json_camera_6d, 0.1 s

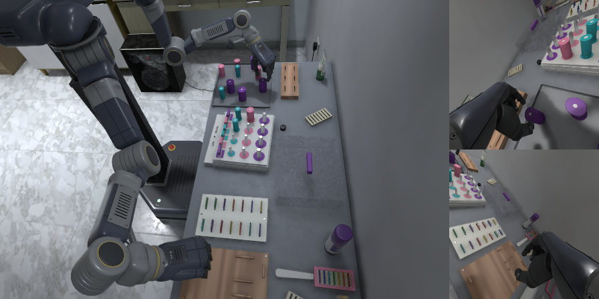R -66 248 613, 12 56 82, 94 -32 8, 17, tips 15 24 124, 15 69 126, 6 44 74, -10 40 66, -21 39 60. L 161 -310 1153, 12 56 82, -70 -54 47, 25, tips 15 -19 124, 15 -75 126, 6 -43 74, -10 -40 66, -21 -39 60. Base. Camera 881, -12 -56 -82
{"right": {"position": [-0.066, 0.248, 0.613], "rotation": [-0.311, -0.766, 0.562, 0.943, -0.323, 0.082], "gripper": 0.017, "thumb": [0.015, 0.024, 0.124], "index": [0.015, 0.069, 0.126], "middle": [0.006, 0.044, 0.074], "ring": [-0.010, 0.040, 0.066], "little": [-0.021, 0.039, 0.060]}, "left": {"position": [0.161, -0.310, 1.153], "rotation": [-0.708, 0.628, -0.322, -0.695, -0.541, 0.474], "gripper": 0.025, "thumb": [0.015, -0.019, 0.124], "index": [0.015, -0.075, 0.126], "middle": [0.006, -0.043, 0.074], "ring": [-0.010, -0.040, 0.066], "little": [-0.021, -0.039, 0.060]}, "base": [0.000, 0.000, 0.000]}

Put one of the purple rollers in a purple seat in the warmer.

{"right": {"position": [-0.066, 0.248, 0.613], "rotation": [-0.311, -0.766, 0.562, 0.943, -0.323, 0.082], "gripper": 0.017, "thumb": [0.015, 0.024, 0.124], "index": [0.015, 0.069, 0.126], "middle": [0.006, 0.044, 0.073], "ring": [-0.010, 0.040, 0.066], "little": [-0.021, 0.039, 0.060]}, "left": {"position": [0.161, -0.309, 1.154], "rotation": [-0.708, 0.629, -0.322, -0.696, -0.540, 0.473], "gripper": 0.025, "thumb": [0.015, -0.019, 0.124], "index": [0.015, -0.075, 0.126], "middle": [0.006, -0.043, 0.074], "ring": [-0.010, -0.040, 0.066], "little": [-0.021, -0.039, 0.060]}, "base": [0.000, 0.000, 0.000]}
